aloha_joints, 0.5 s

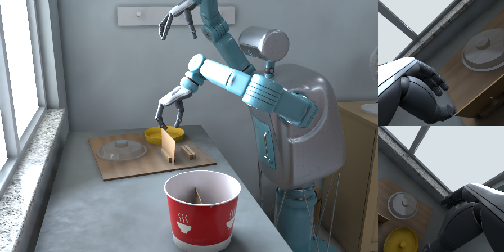R joints 161 7 -78 57 96 -110 52, 507 -45 429, 0 0 -100, 100 0 0, 96, tips 15 -12 123, 21 106 124, 4 106 125. L joints 138 42 -95 111 79 -87 77, 576 169 153, 1 0 -100, -99 -14 -1, 27, tips 15 -25 124, 24 -68 125, 6 -68 125. Torso joints 119. Base. Camera 774 1476 574, -19 -93 -31, -98 20 0
[2.403, 0.728, -1.663, 1.945, 1.372, -1.517, 1.346, 0.29, 0.015, -0.025, 0.124, 0.024, -0.068, 0.125, 0.006, -0.068, 0.125, 2.815, 0.123, -1.370, 0.992, 1.676, -1.912, 0.914, 1.00, 0.015, -0.012, 0.123, 0.021, 0.106, 0.124, 0.004, 0.106, 0.125, 0.119, 0.000, 0.000, 0.000]

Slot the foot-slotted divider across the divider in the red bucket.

[2.369, 0.535, -1.648, 1.873, 1.362, -1.550, 1.477, 0.29, 0.015, -0.025, 0.124, 0.024, -0.068, 0.125, 0.006, -0.068, 0.125, 2.814, 0.123, -1.370, 0.992, 1.676, -1.911, 0.915, 1.00, 0.015, -0.012, 0.123, 0.021, 0.106, 0.124, 0.004, 0.106, 0.125, 0.120, 0.000, 0.000, 0.000]
